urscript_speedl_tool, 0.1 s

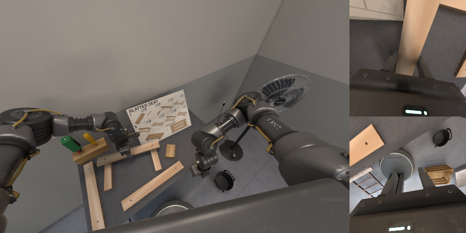R 133 689 195, 0 100 0, 94 0 35, 54. L -286 701 325, 0 100 0, 32 0 -95, 49. Base. Camera 771, 0 75 67, 100 0 0

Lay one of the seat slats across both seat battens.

speedl(in_tool([0.000, 0.000, 0.000, 0.00, 0.00, 0.00]), a=5) # right
rq_move(129) # right
speedl(in_tool([-0.002, 0.003, 0.006, 0.00, 0.00, 0.00]), a=5) # left
rq_move(163) # left
set_base([0.000, 0.000, 0.00])
